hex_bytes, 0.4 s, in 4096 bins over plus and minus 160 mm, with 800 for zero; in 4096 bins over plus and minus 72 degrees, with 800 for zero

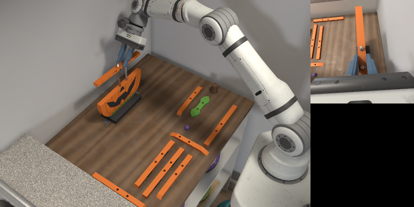R -126 935 1097, -36 78 -51, -82 0 57, 19. Base. Camera 1168, 0 73 68, 100 0 0

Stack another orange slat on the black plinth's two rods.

79280786C7FD857806EB1800800800
